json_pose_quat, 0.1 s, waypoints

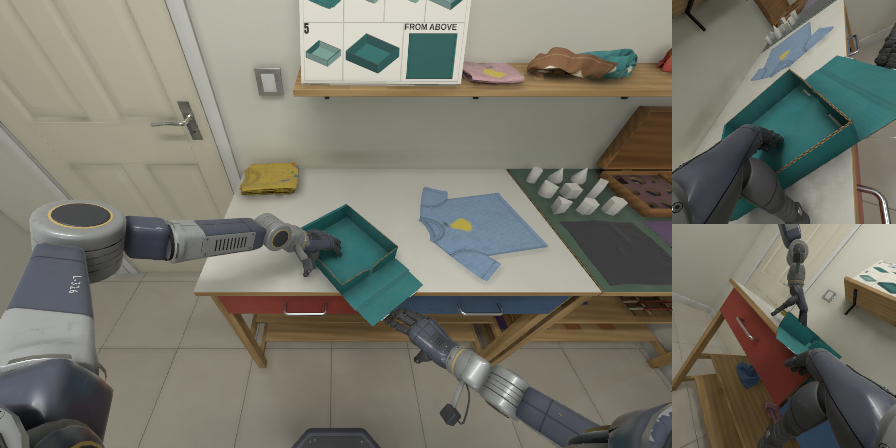R 368 -173 756, 37 30 -88, 67 57 47, 96, tips 15 -12 123, 21 105 124, 4 106 126, -13 107 121, -28 101 104. L 565 37 815, 3 -3 -100, -61 79 -4, 96, tips 15 12 123, 21 -105 124, 4 -105 126, -12 -106 122, -28 -104 102. Base. Head 0 46. Camera 109 0 1445, 70 0 -72, 0 -100 0
{"right": {"position": [0.368, -0.173, 0.756], "rotation": [0.106, 0.410, 0.879, 0.218], "gripper": 0.096, "thumb": [0.015, -0.012, 0.123], "index": [0.021, 0.105, 0.124], "middle": [0.004, 0.106, 0.126], "ring": [-0.013, 0.107, 0.121], "little": [-0.028, 0.101, 0.104]}, "left": {"position": [0.565, 0.037, 0.815], "rotation": [0.009, -0.324, 0.946, -0.016], "gripper": 0.096, "thumb": [0.015, 0.012, 0.123], "index": [0.021, -0.105, 0.124], "middle": [0.004, -0.105, 0.126], "ring": [-0.012, -0.106, 0.122], "little": [-0.028, -0.104, 0.102]}, "base": [0.000, 0.000, 0.000], "head": [-0.001, 0.799]}

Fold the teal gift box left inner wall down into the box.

{"right": {"position": [0.378, -0.165, 0.756], "rotation": [0.104, 0.413, 0.879, 0.213], "thumb": [0.015, -0.011, 0.124], "index": [0.021, 0.106, 0.124], "ring": [-0.013, 0.106, 0.121], "little": [-0.028, 0.104, 0.102]}, "left": {"position": [0.564, 0.039, 0.806], "rotation": [-0.009, -0.324, 0.946, 0.021], "thumb": [0.015, 0.012, 0.124], "index": [0.021, -0.105, 0.125], "middle": [0.003, -0.113, 0.125]}, "head": [-0.001, 0.797]}
